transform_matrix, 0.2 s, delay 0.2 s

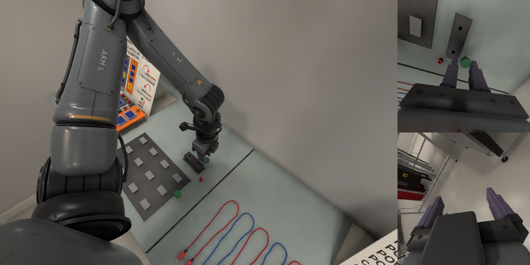R -416 -257 949, -78 -20 -59, 15 86 -49, 94. L 321 408 856, -1 0 -100, 83 55 -1, 26. Base. Head 71 52. Camera 184 71 1462, 20 59 -78, 95 -32 0
right matrix: -0.605 0.150 -0.782 -0.416 0.470 0.860 -0.200 -0.257 0.642 -0.489 -0.591 0.949; gripper: 0.094
left matrix: -0.553 0.833 -0.011 0.321 0.833 0.553 0.000 0.408 0.006 -0.009 -1.000 0.856; gripper: 0.026
base: 0.000 0.000 0.000
head: 1.248 0.902

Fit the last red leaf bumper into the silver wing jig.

right matrix: -0.605 0.149 -0.782 -0.416 0.470 0.859 -0.201 -0.257 0.642 -0.489 -0.590 0.949
left matrix: -0.422 0.907 -0.003 0.360 0.907 0.422 -0.004 0.379 -0.002 -0.004 -1.000 0.853
